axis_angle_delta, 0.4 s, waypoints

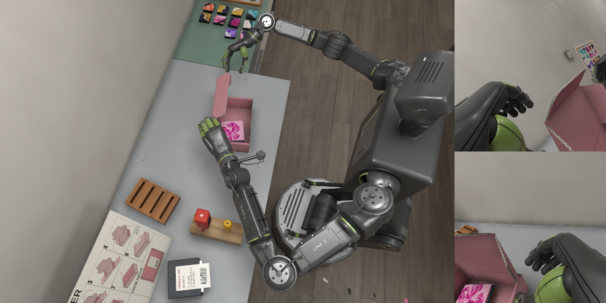R 637 -200 1029, -20 75 -64, 97 25 0, 41, tips 15 19 125, 21 75 125, 4 75 125, -13 75 121, -28 77 109. L 573 122 1089, 50 -55 -67, -59 35 -73, 67, tips 15 -6 124, 21 -88 125, 4 -88 125, -13 -88 122, -27 -89 109. Base. Camera 311 582 2025, 18 -39 -90, -91 -40 -1

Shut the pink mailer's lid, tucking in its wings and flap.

right position: -0.6 1.7 -0.1; gripper: 4.1; thumb: 0.0 0.0 0.0; index: 0.0 0.0 0.0; middle: 0.0 0.0 0.0; little: 0.0 0.0 0.0
left position: 0.5 -2.0 -1.0; gripper: 6.7; thumb: 0.0 0.0 0.1; index: 0.0 0.0 0.0; middle: 0.0 0.0 0.0; ring: 0.0 0.0 0.0; little: 0.0 -0.1 0.0
base: 0.0 0.0 0.0
